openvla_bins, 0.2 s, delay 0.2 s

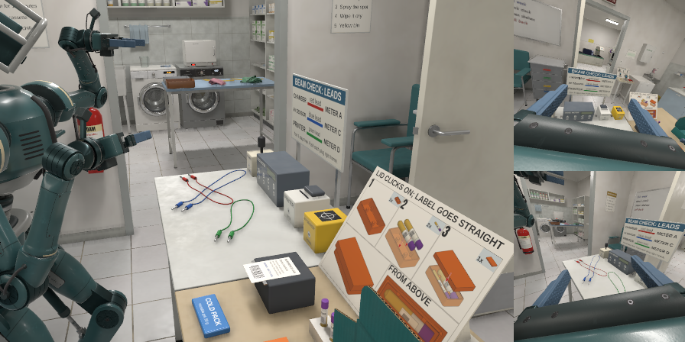R -317 -72 1028, 32 -25 91, 90 -21 -38, 110. L -381 -405 1334, 100 5 2, 0 32 -95, 110. Base. Camera 611, -1 -94 -33

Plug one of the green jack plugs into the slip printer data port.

128 128 128 128 128 128 255 128 128 128 128 128 128 255 150 108 137
